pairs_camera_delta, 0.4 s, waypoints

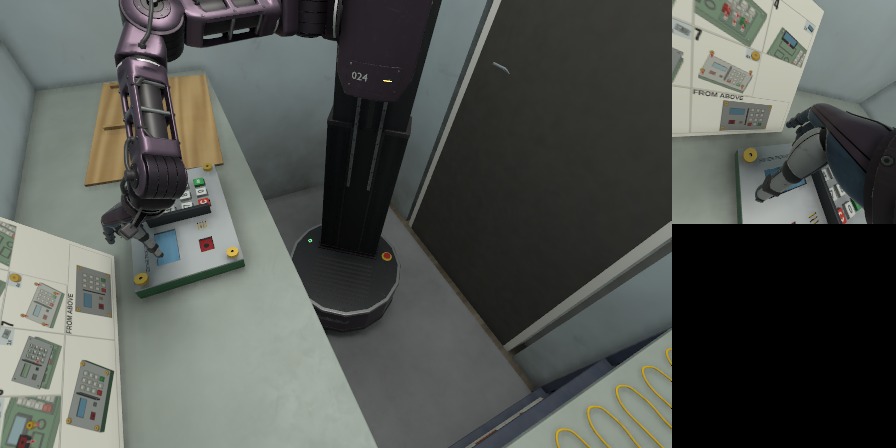R -377 42 602, -10 73 68, -96 -25 12, 60, tips 12 -11 103, 13 89 104, 5 36 61, -8 34 51, -19 33 46. Base. Camera 1501, 7 -64 -77

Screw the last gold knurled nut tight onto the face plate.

position x=+48 y=-62 z=+34 rotation rx=+0.4 ry=+0.2 rz=+0.0 thumb thumb_x=+1 thumb_y=+0 thumb_z=+0 index index_x=+0 index_y=+0 index_z=+0 middle middle_x=+0 middle_y=+1 middle_z=+2 ring ring_x=+0 ring_y=+1 ring_z=+4 little little_x=+1 little_y=+0 little_z=+2 | base forward=+0 left=+0 turn_left=+0.0
